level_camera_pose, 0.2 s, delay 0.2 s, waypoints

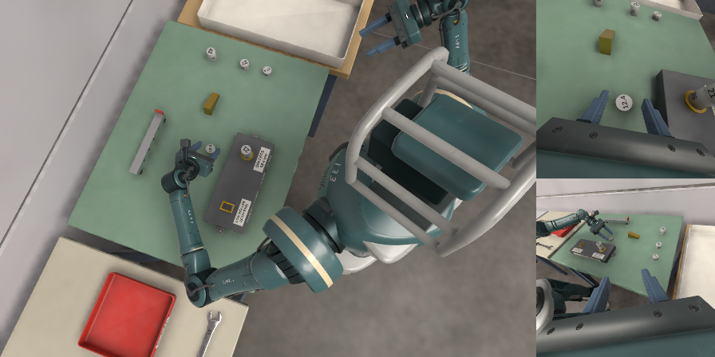R 268 734 555, -81 55 -18, -22 -1 98, 54. L -205 993 341, 29 66 70, 93 0 -38, 58. Base. Camera 1027, 0 97 23, 100 0 0
R567684389419555482478499598054 L449748335529566570593500462058 B500500500

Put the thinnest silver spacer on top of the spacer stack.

R567684389419555482478499598053 L449751337529566570593500462045
